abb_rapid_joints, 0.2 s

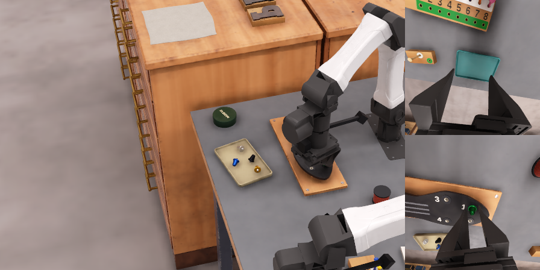R joints 28 5 115 60 91 4, 274 -187 833, 1 -2 -100, -41 91 -2, 25. L joints -1 24 78 77 88 2, 396 295 889, 1 -4 -100, -4 100 -4, 75. Camera 725 1032 2048, -8 -75 -66, -99 16 -6
T_ROB_R: MoveAbsJ [28.0,5.2,114.9,59.9,91.2,4.1], vmax, fine, tool0;
T_ROB_R: g_MoveTo 25.4;
T_ROB_L: MoveAbsJ [-0.5,23.9,78.4,77.4,87.7,1.9], vmax, fine, tool0;
T_ROB_L: g_MoveTo 75.0;

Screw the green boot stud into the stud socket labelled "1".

T_ROB_R: MoveAbsJ [31.9,5.2,115.1,59.9,91.4,-17.2], vmax, fine, tool0;
